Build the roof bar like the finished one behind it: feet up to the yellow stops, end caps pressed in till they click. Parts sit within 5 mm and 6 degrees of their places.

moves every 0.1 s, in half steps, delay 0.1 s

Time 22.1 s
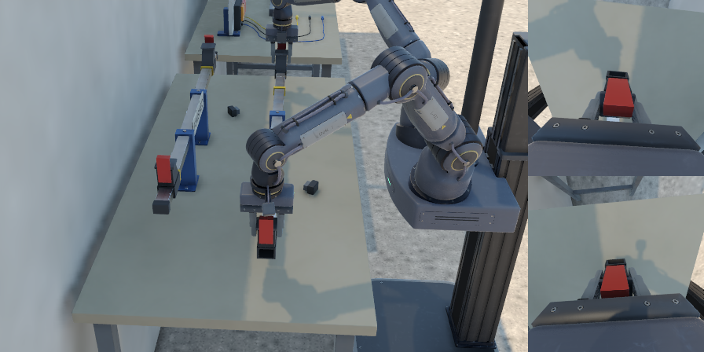C532 R513712785499600500600501496046e577634744 L501712534501599514400500505046e568625555

R501496489 L501496512
R501498489 L503498510
R501498487 L503498512
R503496489 L503498512
R502496493
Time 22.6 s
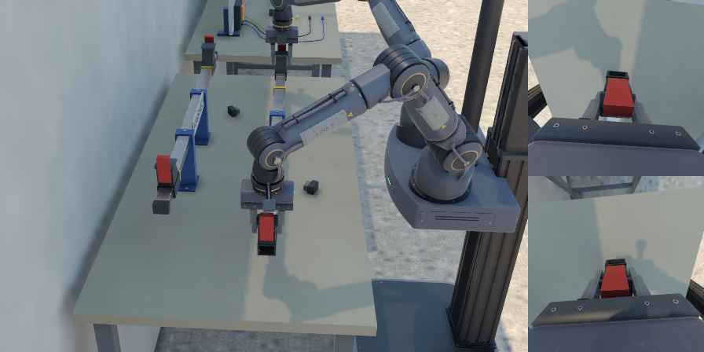C532 R513712782500600500600500496046e577632743 L501712537500599514400500505046e569624555

hold
R501498498
hold
R503496495 L503498503
R502496479 L504498522
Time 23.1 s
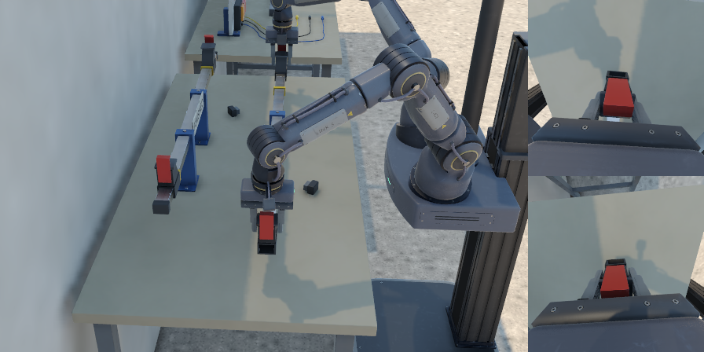C532 R513713782500600500600500496046e577632743 L501712538500599514400500505046e569624555

R500496456 L504496543
R498496434 L506496565
R498496419 L506496579
R496496412 L506498588
R497498416 L506498581
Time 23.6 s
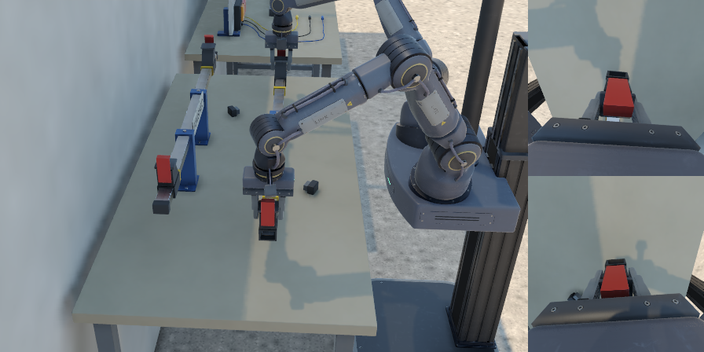C532 R512712767499600500600501496046e579626738 L502712552500599514400500505046e571621559

R499498430 L507496569
R501496450 L506496550
R501496466 L505498534
R501498475 L503498524
hold
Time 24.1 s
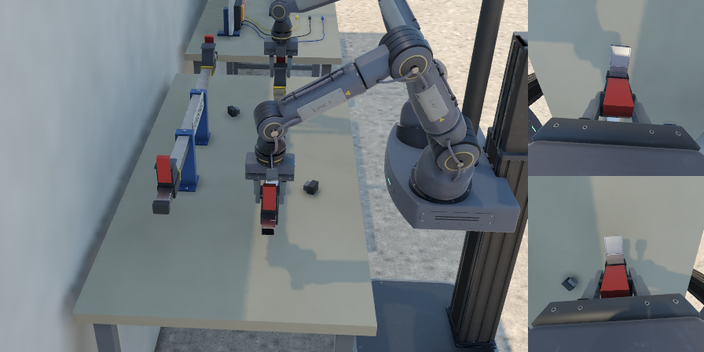C532 R511712754499600501600501496046e581622733 L502712566500599514400500505046e572618564

R501498487 L503496510
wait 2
R502498491498500501530 L502498506504500501530
R500498494 L501498504
R501498496
R501498496498500501540 L502498506502502499500
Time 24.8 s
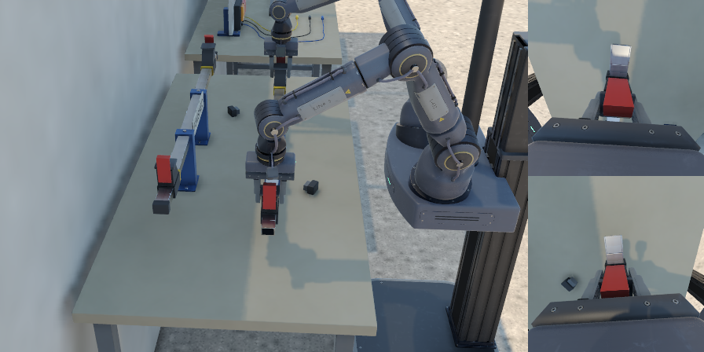C532 R511712753500600501600500496050e581622732 L502712566500599513400499505046e572617565

R503496495 L505496517500512500500
R502490485500502500500 L507494533498526501500
R501482473502502499500 L517488553498552501500
R500478463504502499500 L530486562498574501500
R497472451504498499500 L544488562498594501500
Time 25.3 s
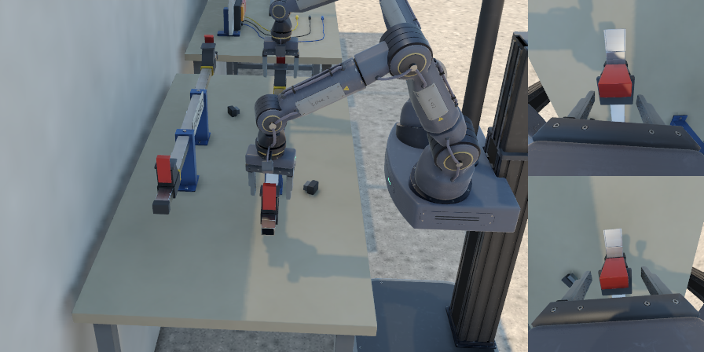C532 R511711750500600501600500496090e581621731 L504711573502599512403499523076e572617566

R494468441502496499500 L554492553498604501500
R489468439502490501500 L558496538499608502500
R485472440502484501500 L561498526499606502500
R481478445502474499500e491502490 L563502518501608502500
R476484453502466499500e484508494 L562504514501608502500
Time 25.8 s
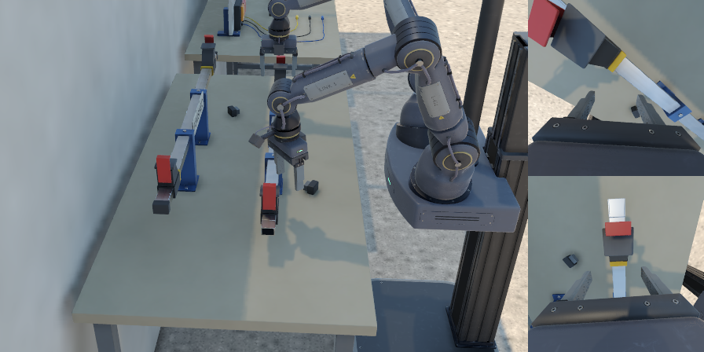C532 R509704736499600504600501502090e582617726 L516709585509599505456499590076e578613566

R470496467502456499500e477514498 L556506513501608502500
R464502477502446501500 L552506515501608502500
R461512488502440501500 L544510517501608502500
R462518498502438501500 L537510521501606502500
R462524506502438501500 L530512527501606502500
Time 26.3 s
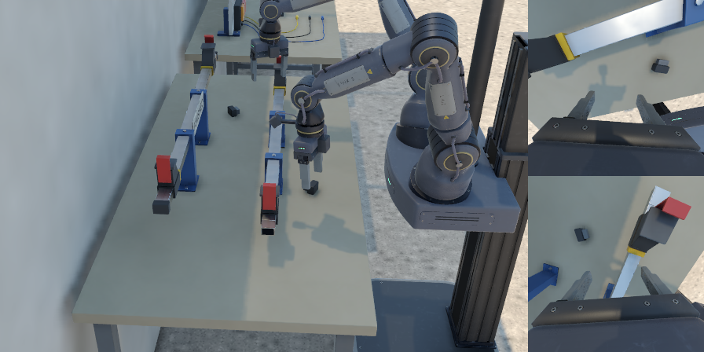C532 R500703728498600505591500542090e576620725 L530711589507600496549499587076e586611564

R461526511501438504500 L525514530502608501500
R463528515501436504500 L517516533502610501500
R463530515501436502500 L512518536502610501500
R461530511502436501500 L506518538504608499500e475512492
R460530507501436504500 L503520541504608499500e468516490
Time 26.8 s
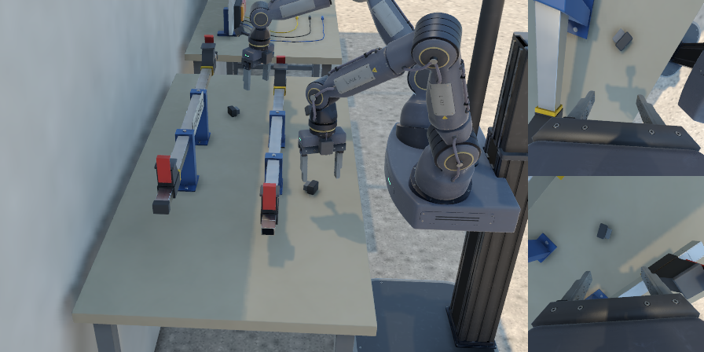C532 R490710731494600504555500583090e569628729 L535715597501600494599500511076e587611563

R461532503501436504500 L501522541504608499500
R463532502501438504500 L499522542502606499500
R464534498501438504500 L497522542502606499500
R466534497501438504500 L497524540502606499500
R470534498501440504500 L497524540501610498500
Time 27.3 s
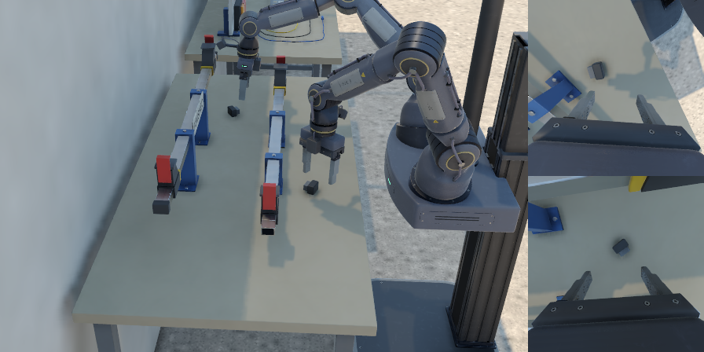C532 R480719732490600500503500600090e561638732 L535721608497600497567499426076e578615562

R475532501499444502500 L494522539501608498500
R481526499499454502500e483544515 L493520535501602498500
R487522499499462504500e487534512 L494520531501596498500
R492514500501472504500e492524508 L496514524501578498500
R496508499501482502500e492514500 L498508515500552500500
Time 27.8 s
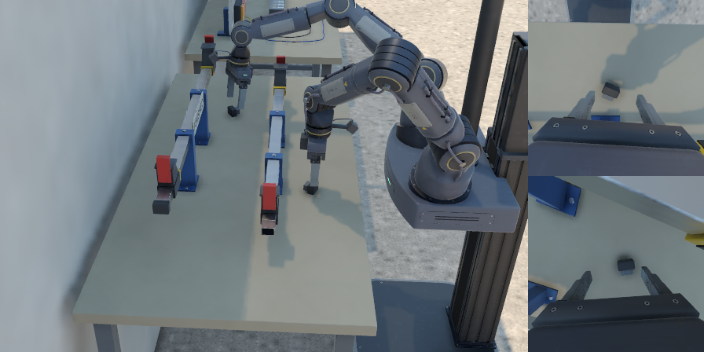C532 R474727732489599495458500591090e556649735 L533727618498600500480499402076e566624561

R499502498500492500500 L500504508501528502500
hold
hold
R502498499
R502500499 L501500498
R502510499499502502500 L501510498499500498500
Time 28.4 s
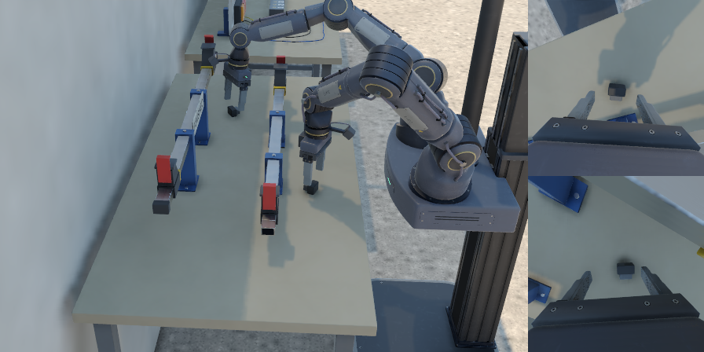C532 R473728731489599494451500587090e555650735 L532728620498600501456500410076e563626561

R501522502499504502500 L501522496499502496500
R501534502 L501536498499502496500
R501540502500504500500 L501542498
R502536501 L502536499
R502526499 L504526499
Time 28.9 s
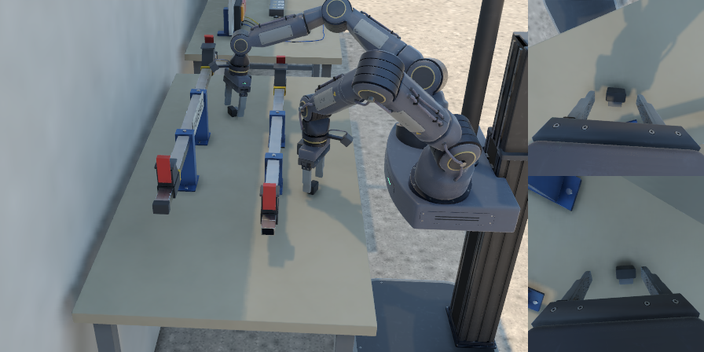C532 R472735732488599493453500588090e555653736 L532735619500600500455500411076e558630562

R502512499 L504514499
hold
hold
R501498498500500500460 L500498500500500500460
R501498498500500500460 L500498500500500500460
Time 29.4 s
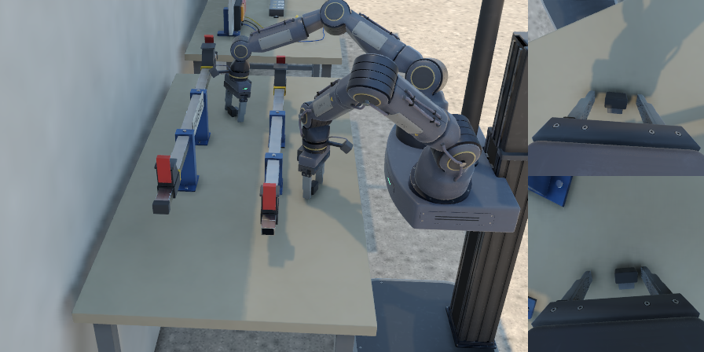C532 R472738732488599494453500588090e554655736 L532739619500600500455500410076e556632562

R501498498500500500460 L502498499500500500460
hold
L501498498500500500460
R502498499500500500460 L501498498500500500460
R502498499500500500460 L502500499500500500490
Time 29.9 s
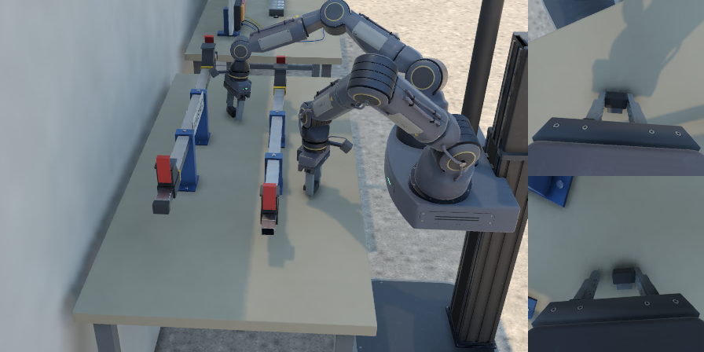C532 R472738732488599494453500588055e554655736 L532738619501600500455500410037e556632562

R504498499500500500460 L502500499500500500490
R504498499501500502460 L502500499500500500490
R502498499501500502490
R502498499500500500490
R502498499500500500490
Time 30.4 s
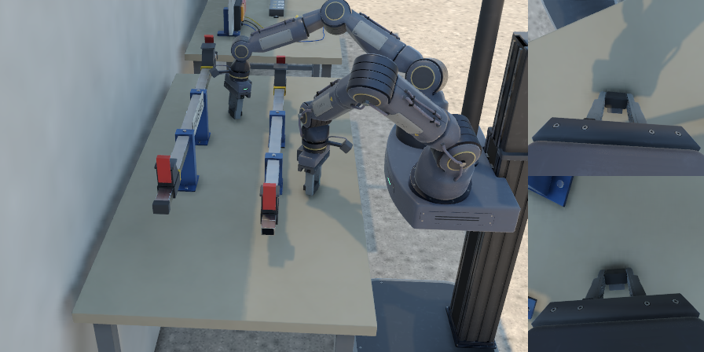C532 R473738732488599494453500588036e554654736 L532739619501600500455500410036e556632562

hold
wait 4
R502490499 L500486494500492500500
R502482499500502500500 L500472485500478500500
R502470499500510500500 L499464467501452502500
R506466500500520500500 L499466451500428500500
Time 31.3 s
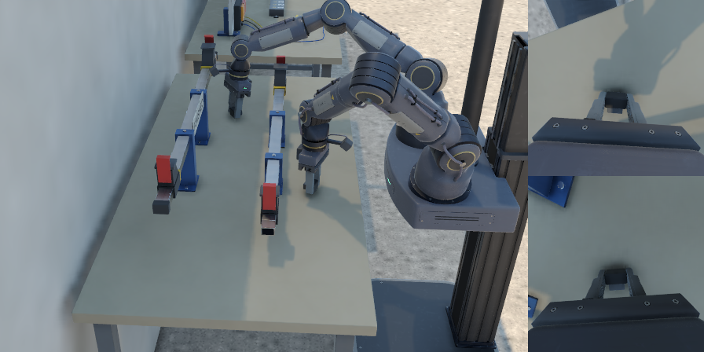C532 R473737732488599494454500589036e554654736 L532736618501600500461500408036e558630562

R510464507500534500500 L499470438500408500500
R513466517500544500500 L497470430500400500500
R519466532500554500500 L500470425498394501500
R522470542500556500500 L500472425498396501500
R523472554500554500500 L499472423500394500500
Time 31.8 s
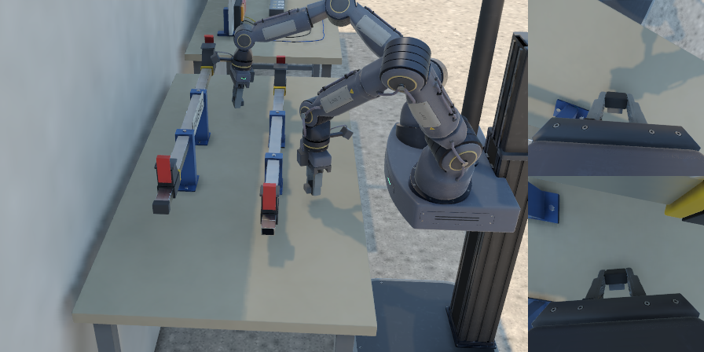C532 R475729735486599498483500599036e558647735 L531728603500600500538500407036e573620558

R524476558500550500500 L501472421500394500500
R526478563500546500500 L502470416499392498500
R527480561500544500500e519492515 L501470415499394498500
R527484561500542500500 L500470413498394501500
R529484560502542499500 L502470410498394501500
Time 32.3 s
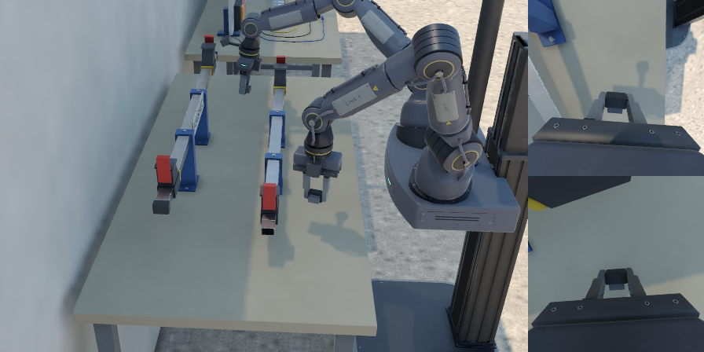C532 R481723750486599503527500596036e563642738 L531721582500600501597500476036e587614557

R529486560500540500500 L500468413500396500500
R531486560500542500500 L497470409500394500500
R533488559500542500500 L494474412500394500500
R533488557500544500500 L491478415499394498500
R537492558500546500500 L484482419499394498500
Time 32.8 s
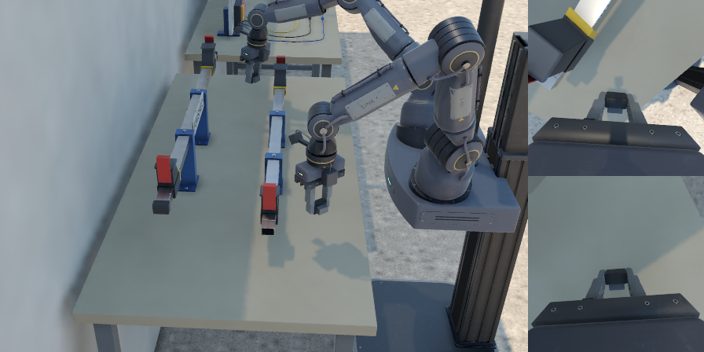C532 R488720766489599508560500580036e567639740 L531714560500600501577500564036e596611557

R540494555502546499500 L478488429498394501500
R546494552502548499500 L472496437498396501500e473514487
R549496549500552500500 L463502444498394501500
R552500544500556500500 L457508450500394500500
R551502535500556500500 L453512459500396500500
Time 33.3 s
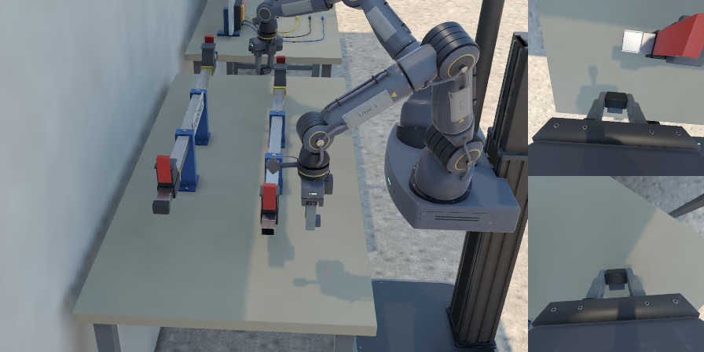C532 R498719780493599513588500547036e571637742 L524712542500600500493500600036e591613555

R551502527500552500500 L449516465500394500500
R547504518500546500500 L444520470498394501500
R538506508500538500500 L442524477498396501500
R531504500500530500500 L441526483498400501500
R522502490499520498500 L448524492501414502500
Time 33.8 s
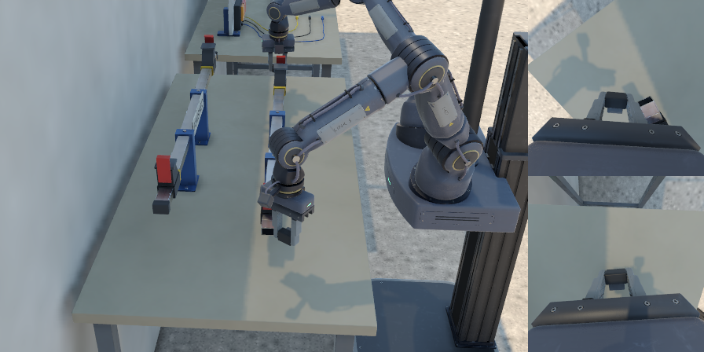C532 R510720786499599514600500505036e574634742 L510716533501600500415501553036e576620555

R512500484500512500500 L459518501501432502500
R505500482 L477510513501458502500
R504498486500502500500 L491504521498480501500
R504498491 L500500516
hold
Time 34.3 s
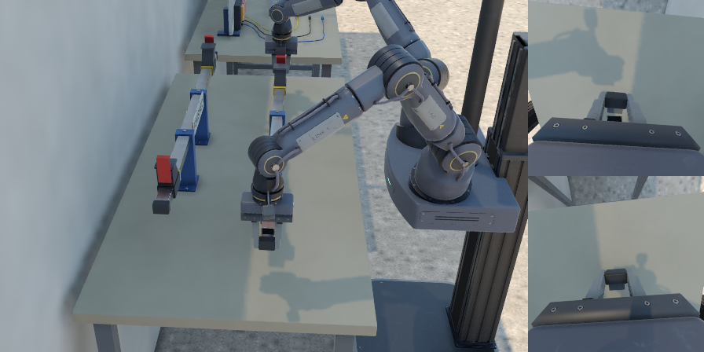C532 R513721783501599514600500495036e576631741 L501721534500600500400500505036e567625557

hold
hold
R501498481 L502500508
R500498465e507490494 L504500513
R500498465 L504500515
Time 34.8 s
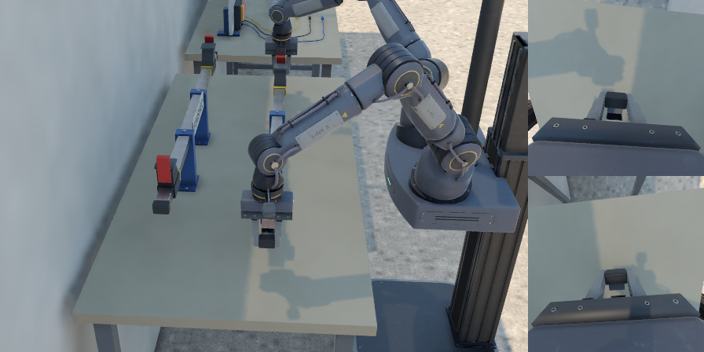C532 R513721780501599514600500495036e576631740 L501721536500600499400500505036e567625558

R500498479 L503498512
R500498485 L502498514
R502498485 L502498514
R501498483 L503498518
R501498481 L503498518
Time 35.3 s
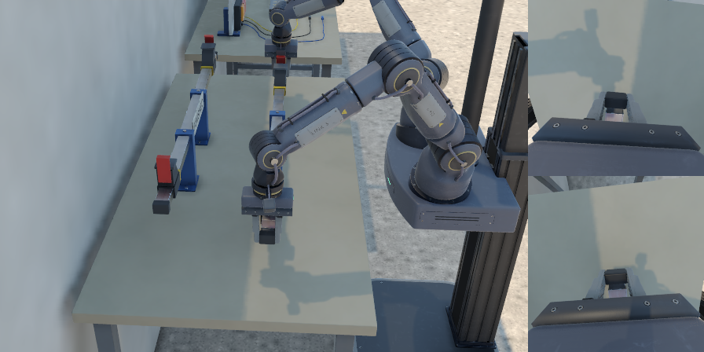C532 R512721775501599514600500495036e577629739 L501721540500600499400500505036e567624559

R500498479 L503500520
R500498479 L503500518
R499498475 L504500522502500499500
R500498471 L504500528
R499498467 L503500532
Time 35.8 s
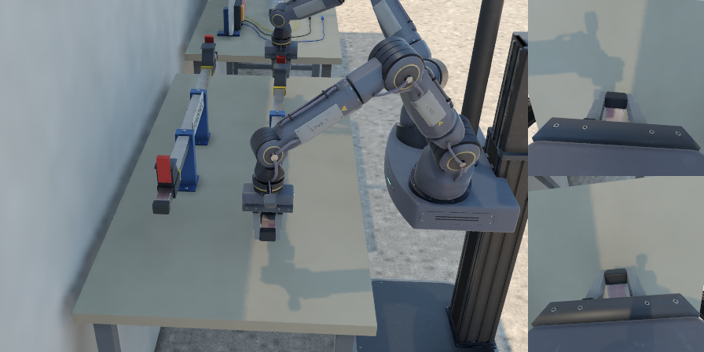C532 R512721773501599516600500495036e577627737 L501721542500600497400500504036e567623561

R499498461 L504500536
L504500538
hold
hold
R498498469 L504500528
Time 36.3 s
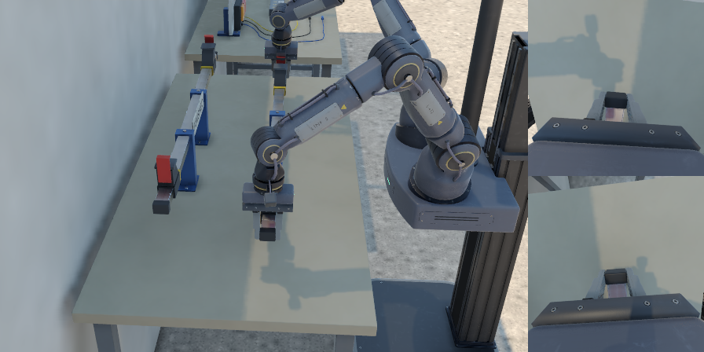C532 R512721773501598518600500495036e577627736 L501721542500600496400500504036e568622561

R498498480 L503500518
R499498490 L502500508
R502498499 L502500499
R501498504 L501500496
R502498506 L502500493
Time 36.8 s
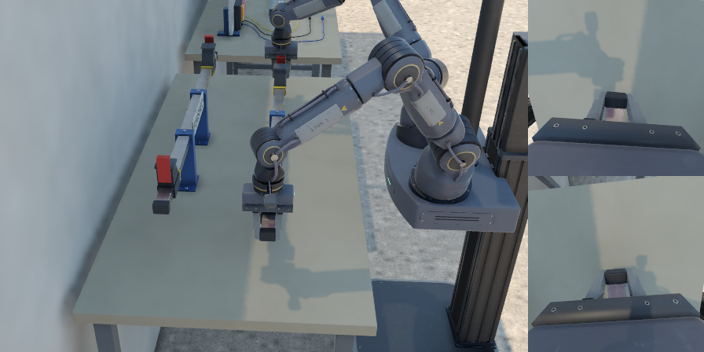C532 R512721773501599516600500495036e577627737 L501721542500600498400500504036e567623561

R502498508 L502500491
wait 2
R501498504498502501539 L503500495502500499539
R502498501 L501500498
hold
R501494502498502501540 L501496498502500499540
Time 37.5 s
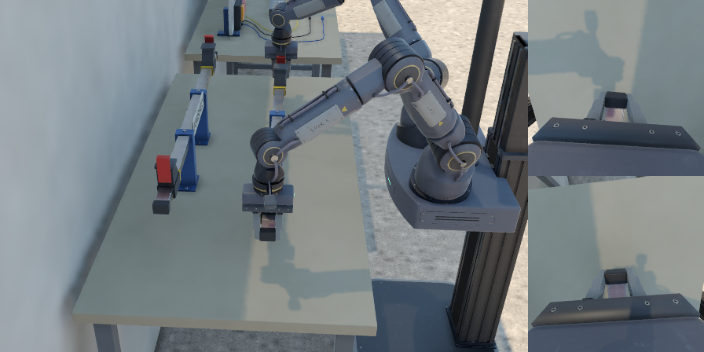C532 R512721773501599515600500496036e577628737 L501721542500600499400500504036e567623561

R501478502492502500540 L500480494504500499540
R504456505488500501540 L504458491506500500540
R519430515486500502540 L515430479504500501540
R534412524486500502527 L531412469502500499534
R550408530486500502500 L546408462
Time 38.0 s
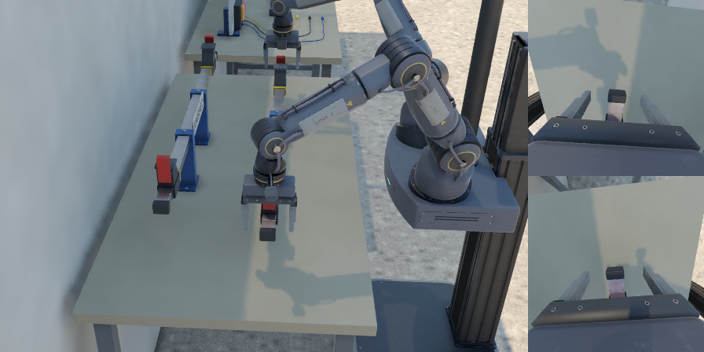C532 R514710775500600507600500495105e580627738 L503711539500600501400500505098e570621560

R558416529487500499500 L554414462500500500500
R550434523491500498500 L548434470
R533454516 L533456478
R517476508 L518478489
R507492502500500500500
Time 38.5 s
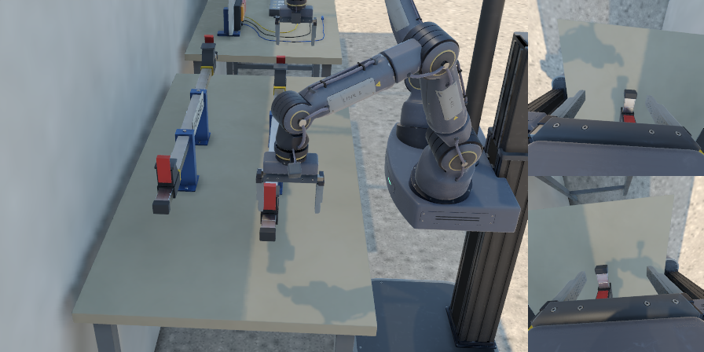C532 R525693781500600499600500495110e589622739 L513694532500600501400500504110e583614559

hold
L502500499
hold
hold
hold
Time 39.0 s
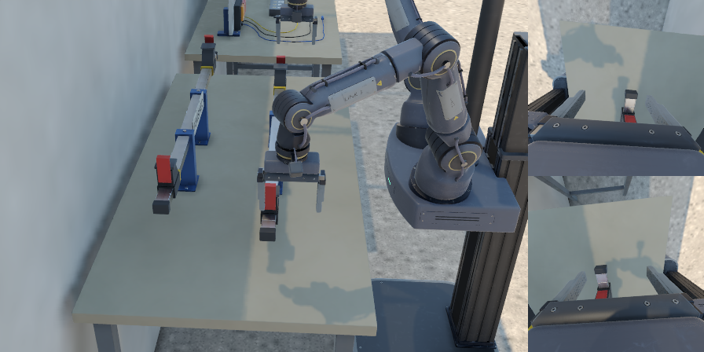C532 R525693781500600499600500495110e589621739 L513693532500600501400500504110e583614559

hold
hold
hold
